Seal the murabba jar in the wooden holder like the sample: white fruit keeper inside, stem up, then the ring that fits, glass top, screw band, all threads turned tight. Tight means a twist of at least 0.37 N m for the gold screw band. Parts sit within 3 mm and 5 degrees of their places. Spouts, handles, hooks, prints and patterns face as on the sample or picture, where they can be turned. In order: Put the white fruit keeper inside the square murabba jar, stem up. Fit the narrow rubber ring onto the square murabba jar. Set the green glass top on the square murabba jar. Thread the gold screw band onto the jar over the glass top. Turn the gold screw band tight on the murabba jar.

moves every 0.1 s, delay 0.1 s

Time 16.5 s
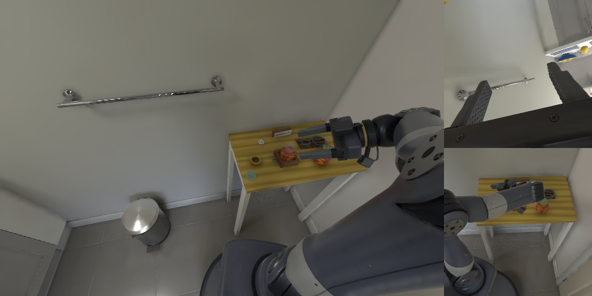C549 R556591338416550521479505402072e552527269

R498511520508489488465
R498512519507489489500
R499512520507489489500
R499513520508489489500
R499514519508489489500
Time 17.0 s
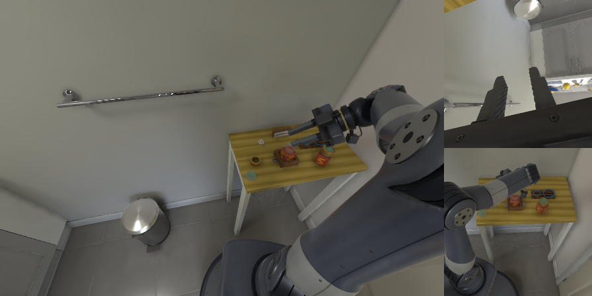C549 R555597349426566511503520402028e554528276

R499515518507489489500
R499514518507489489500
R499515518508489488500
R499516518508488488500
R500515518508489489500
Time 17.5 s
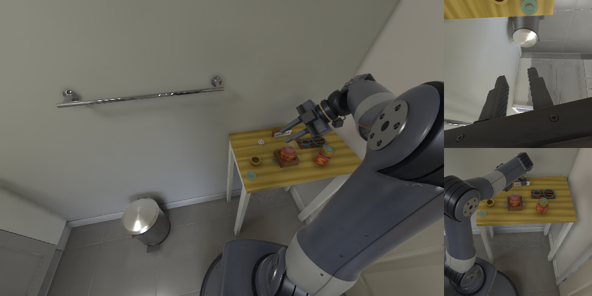C549 R554605359439579507530530409028e555530283

R500516519508489489500
R500516518507489489500
R500516518507489488500
R500515518508489488500
R500516518508489489500
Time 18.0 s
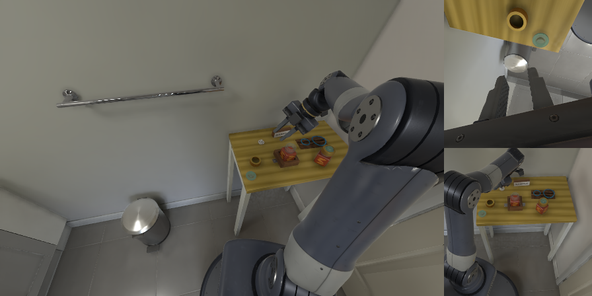C549 R554614369456590507555533423028e554532290

R500516518508489489500
R500516518508488489500
R500515518507489489500
R500515518507489488500
R500515518508489488500
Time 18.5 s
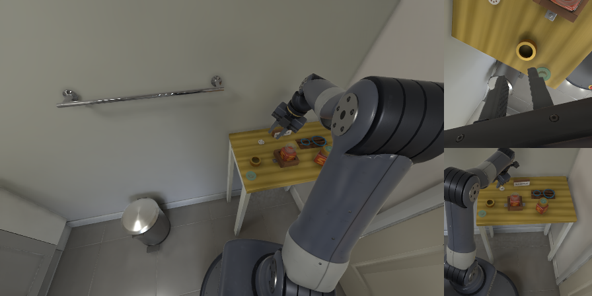C549 R554624380474596512577528443028e551534296

R500515519508489489500
R500514519508489489500
R500514519508488489500
R499513519507489489500
R499513519507489489500
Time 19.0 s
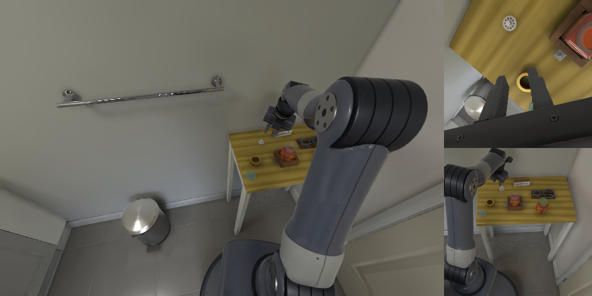C549 R553632391491597522592517465028e549537302

R499512519508489489500
R500511517507490490500
R500508513505493493500
R500504508503496495500
R500501503502498498500
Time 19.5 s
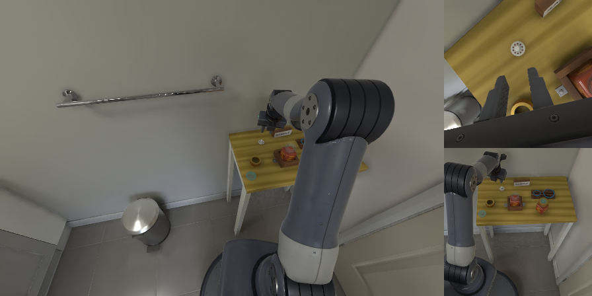C549 R553639401504594533599502484028e546540307

hold
hold
R501499499500500500500
R501499500
R501500506
R502503512
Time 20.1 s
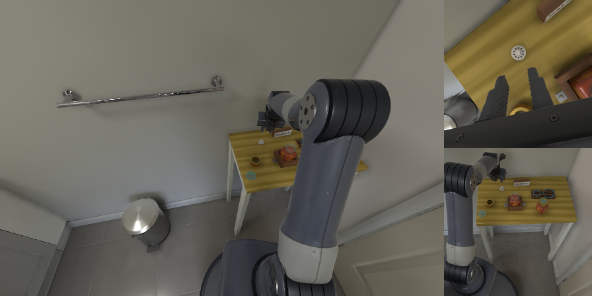C549 R553639402505594535599500486028e546540308

R503515518
R504529521
R503539517
R502540512
R501530506
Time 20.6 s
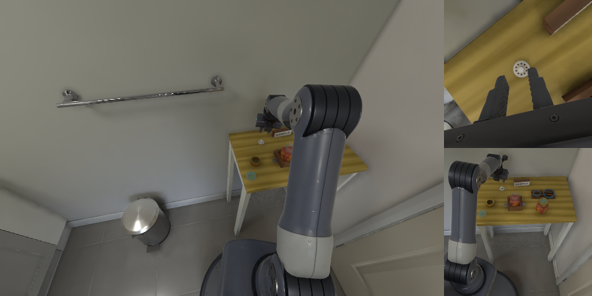C549 R554651411505594534599500486028e547549319

R501518502
R501508500
hold
hold
hold
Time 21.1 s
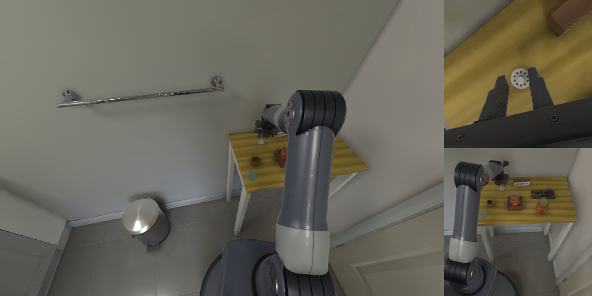C549 R555661413505594535599500486028e547554324

hold
hold
R500498498
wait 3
R500505499
R500511499
R500512499
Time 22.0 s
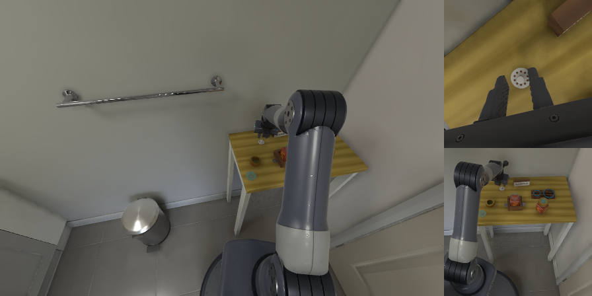C549 R555661413505594535599500486028e547554325

R500509499
R500505499
hold
hold
hold
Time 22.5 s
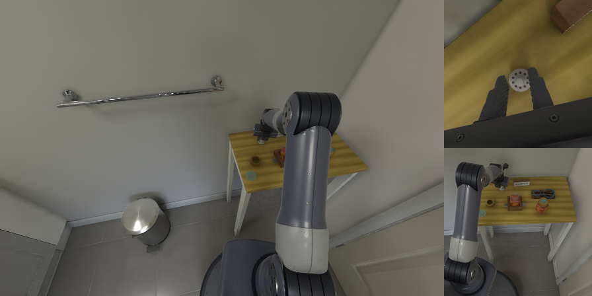C549 R554666413505594535599500486028e547556326

R501499499500500500480
hold
hold
hold
hold
hold
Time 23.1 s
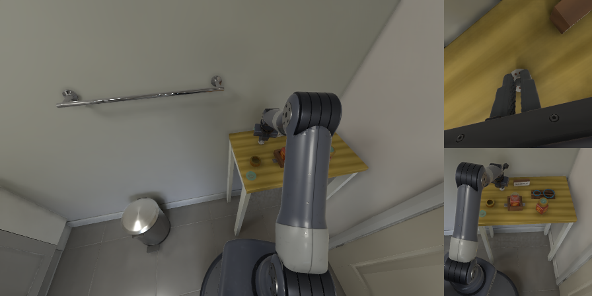C549 R555666413505594535599500486009e547556327

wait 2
R500493499
R501485498
R503473496500501500500
R507464492500502500500
R513459485500503500500
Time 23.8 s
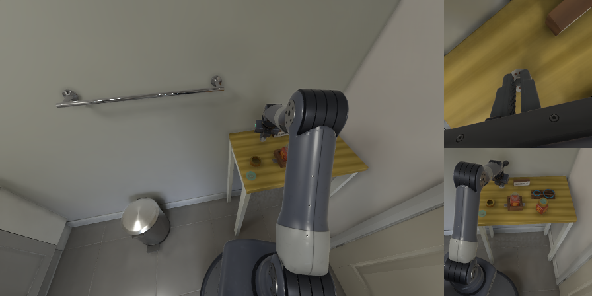C549 R555657412505594534599500485009e547553324

R519461478500503500500
R523465473500503500500
R525470471500502500500
R528475468500502500500
R530480466500503500500
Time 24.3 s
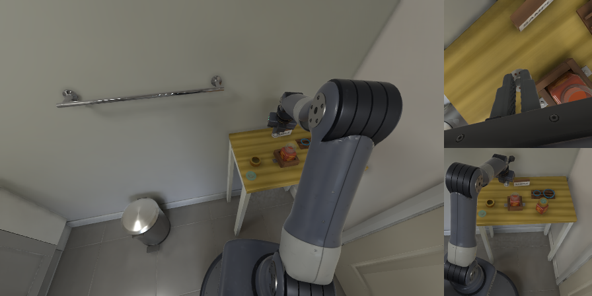C549 R567638399507594535598500480009e550541308

R529488467500503500500
R526495470500502499500
R520501477500502499500
R512503486
R506503494
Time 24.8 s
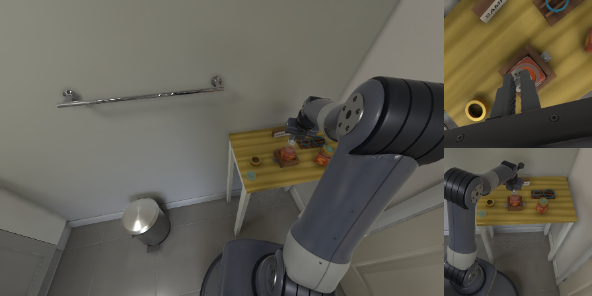C549 R580635384509593535597500476009e554534295

hold
R500500499
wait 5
R500500500
hold
hold
hold
R500504499
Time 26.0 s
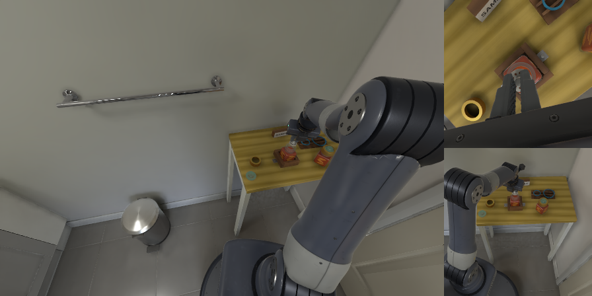C549 R581635384509593534597500476009e554534295

R500509500
R500511500
R500511500
R500510499
R500510499
